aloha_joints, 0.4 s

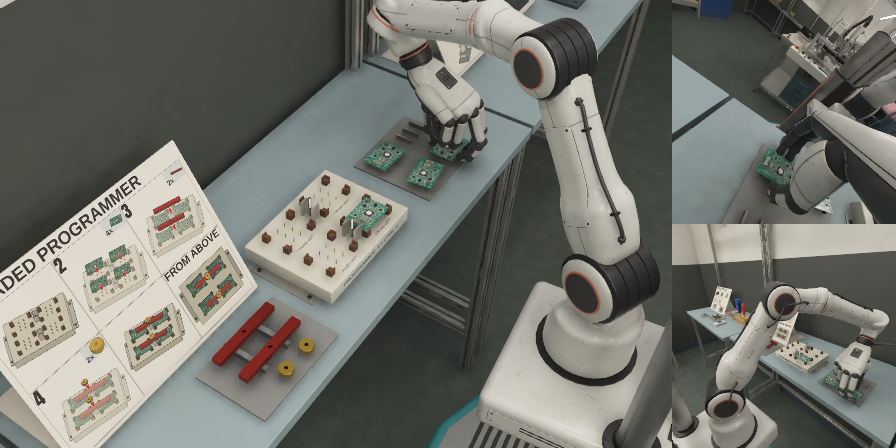R joints 28 29 85 -58 127 115, 447 -287 27, -1 1 -100, -99 13 1, 49, tips 21 30 177, 34 100 178, 9 100 178, -14 58 88, -31 57 80. Torso joints 396. Base. Camera 20 961 1121, 34 -61 -71, -88 -48 0
[0.497, 0.501, 1.485, -1.009, 2.214, 2.009, 0.36, 0.021, 0.030, 0.177, 0.034, 0.100, 0.178, 0.009, 0.100, 0.178, -0.014, 0.058, 0.088, -0.031, 0.057, 0.080, 0.396, 0.000, 0.000, 0.000]

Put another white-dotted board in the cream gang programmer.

[0.488, 0.486, 1.471, -1.046, 2.261, 1.963, 0.25, 0.021, 0.034, 0.176, 0.034, 0.099, 0.177, 0.009, 0.098, 0.177, -0.014, 0.058, 0.088, -0.030, 0.057, 0.079, 0.396, 0.000, 0.000, 0.000]
